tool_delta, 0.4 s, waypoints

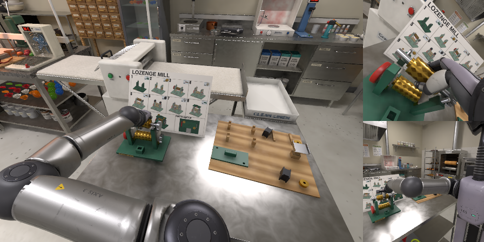R -171 480 539, -12 97 21, 29 -17 94, 13, tips 14 26 103, 19 54 104, 4 50 103, -10 52 101. Base. Head -78 40. Camera 602, 0 65 76, 100 0 0

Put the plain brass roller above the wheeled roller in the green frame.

R492495524500493499487t505532484i498476491m500495497r500496499 B500500500
